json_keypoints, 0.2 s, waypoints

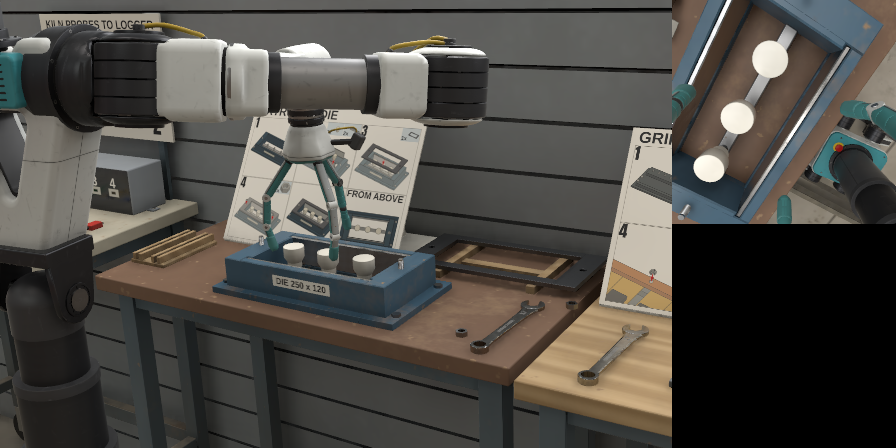R 425 -195 960, 0 0 -100, -100 9 0, 144, tips 0 -99 198, 59 34 201, -59 35 201. Base. Camera -872 -963 1467, 83 47 -30, 47 -88 -6
{"arm": {"points": [425.9, -194.6, 1080.3, 507.3, -202.2, 960.0, 343.5, -187.0, 960.6], "thumb": [0.0, -99.3, 198.3], "index": [58.7, 34.1, 201.0], "middle": [-59.4, 34.8, 200.9]}, "base": [0.0, 0.0, 0.000]}

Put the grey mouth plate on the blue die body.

{"arm": {"points": [426.1, -194.6, 1081.4, 501.2, -201.7, 961.1, 350.1, -187.6, 961.7], "thumb": [0.0, -99.2, 198.4], "index": [50.2, 29.1, 201.6], "middle": [-50.4, 29.2, 201.4]}, "base": [0.0, 0.1, 0.000]}
